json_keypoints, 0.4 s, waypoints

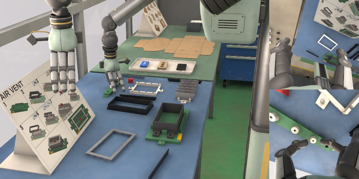R 594 -286 24, 0 0 -100, -63 77 0, 30, tips 0 -25 129, 23 102 129, 0 23 131, -23 102 129. L 479 391 325, -1 1 -100, 34 -94 -1, 126, tips 0 76 145, 23 -74 147, 0 -74 147, -23 -74 147. Base. Camera 21 1254 679, 26 -89 -38, -96 -28 -2
{"right": {"points": [594.5, -285.9, 143.8, 610.1, -305.3, 23.8, 578.6, -266.7, 23.8], "thumb": [0.0, -24.7, 128.9], "index": [23.0, 102.5, 129.1], "middle": [0.0, 22.8, 130.7], "ring": [-23.0, 102.3, 129.2]}, "left": {"points": [479.7, 390.7, 445.0, 503.6, 322.6, 324.4, 454.3, 460.2, 325.6], "thumb": [0.0, 75.7, 144.9], "index": [23.0, -74.1, 146.5], "middle": [0.0, -74.1, 146.5], "ring": [-23.0, -74.1, 146.5]}, "base": [0.0, 0.0, 0.000]}

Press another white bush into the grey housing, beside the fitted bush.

{"right": {"points": [595.0, -286.3, 138.5, 610.4, -304.9, 18.6, 580.1, -267.7, 18.5], "thumb": [0.0, -23.1, 128.8], "index": [23.0, 102.6, 129.0], "middle": [0.0, 20.8, 130.8]}, "left": {"points": [479.4, 390.4, 445.2, 503.2, 322.3, 324.6, 454.0, 459.9, 325.8]}}
